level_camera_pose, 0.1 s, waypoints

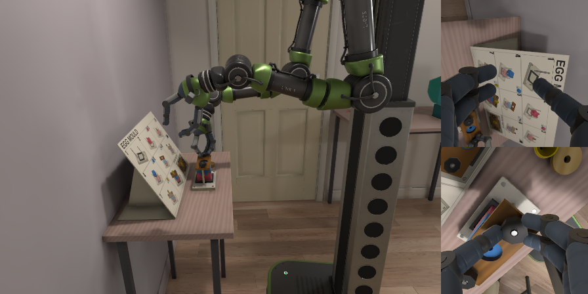R -87 451 1159, 2 100 1, 70 -2 71, 18, tips 0 -20 144, 12 16 145, -12 15 145. L -138 234 820, -55 83 5, -82 -55 16, 39, tips 0 29 146, 12 -27 147, -12 -27 147. Camera 1362, -1 35 94, 100 4 0
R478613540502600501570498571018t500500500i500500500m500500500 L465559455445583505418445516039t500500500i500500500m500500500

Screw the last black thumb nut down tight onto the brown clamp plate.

R478612540499600500596501528005t500503499i500498499m500498499
